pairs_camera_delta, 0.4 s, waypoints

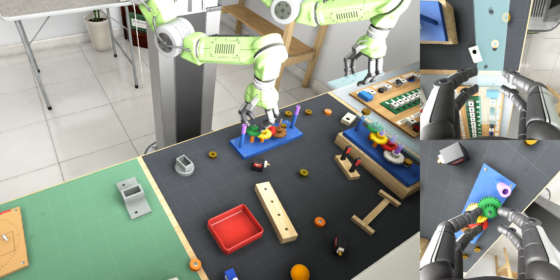R 146 -55 952, 0 65 76, -87 -37 32, 26, tips 19 -21 146, 18 21 147, -18 21 146, -18 -22 146. L 508 -216 1054, -6 73 68, -49 -62 61, 38, tips 19 26 146, 18 -27 146, -18 -27 146, -18 26 145. Base. Camera 688, 6 -72 -69

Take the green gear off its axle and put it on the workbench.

R: position x=+0 y=+2 z=+1 rotation rx=-0.1 ry=+0.1 rz=-0.1 grip=-24 thumb thumb_x=+0 thumb_y=+7 thumb_z=+0 index index_x=+0 index_y=-7 index_z=+0 middle middle_x=+0 middle_y=-7 middle_z=+0 ring ring_x=+0 ring_y=+8 ring_z=+0 | L: position x=+0 y=+0 z=+0 rotation rx=+0.0 ry=+0.0 rz=+0.0 grip=-15 thumb thumb_x=+0 thumb_y=-22 thumb_z=-8 index index_x=+0 index_y=+35 index_z=-15 middle middle_x=+0 middle_y=+35 middle_z=-15 ring ring_x=+0 ring_y=-33 ring_z=-14 | base forward=+0 left=+0 turn_left=+0.0
